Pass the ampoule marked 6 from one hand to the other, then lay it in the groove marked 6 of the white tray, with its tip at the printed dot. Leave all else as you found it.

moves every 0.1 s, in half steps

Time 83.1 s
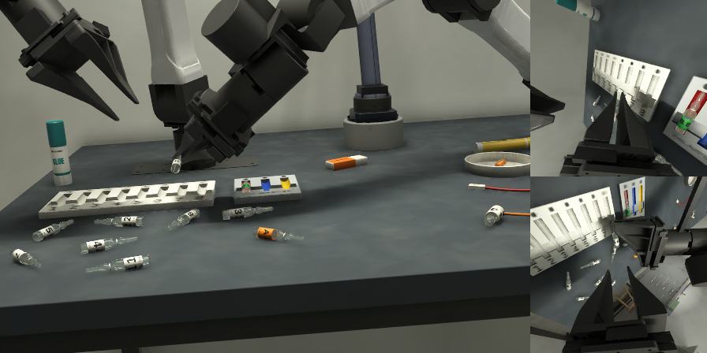C514 R454523434560577480579438498028 L465538448422561514563578505007

R497496527502502501500 L494496577527498484500
L486512553521498485500
L477526526515500491500
L471532505
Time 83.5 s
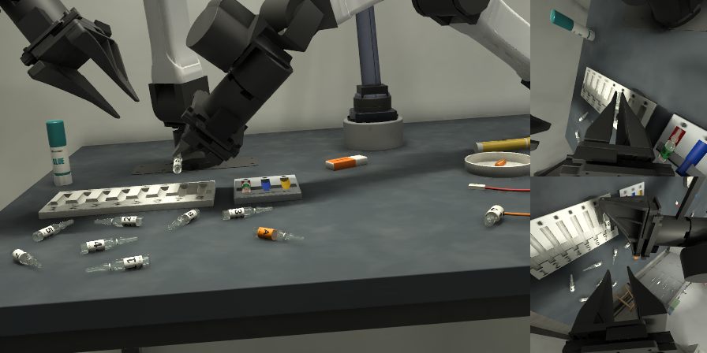C514 R454522436560577479579438497028 L462540458428565522569571516007

L479538496
L485538498506500494500
L492534502
L497524501
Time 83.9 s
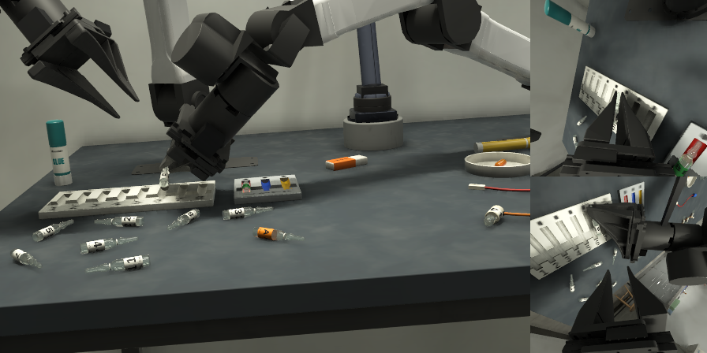C514 R454522436560577479578438497028 L458544456428566523569570517007

L500516504
hold
hold
L498516499
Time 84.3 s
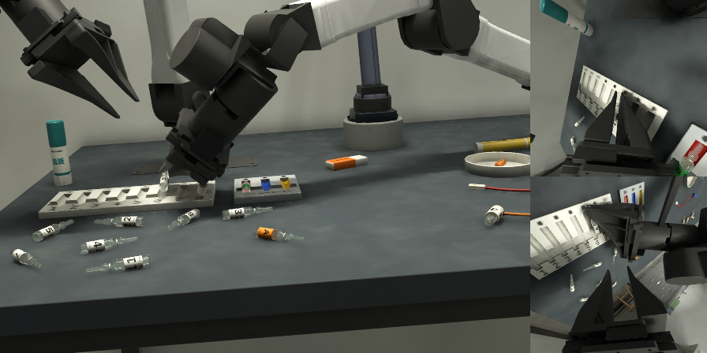C514 R454522436560577479578438497028 L458545456428566523570570517007

L497522493501500498500
L496524495
L500524493
L499520490
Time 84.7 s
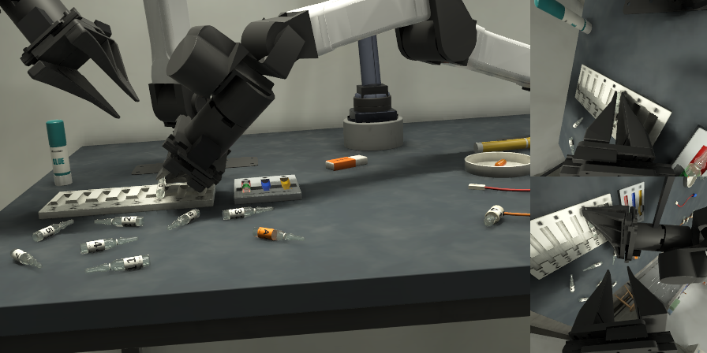C514 R454522436560577479578438497028 L457547455428566522569570517007

L502518489501500498500
L504516490
L504518493
hold
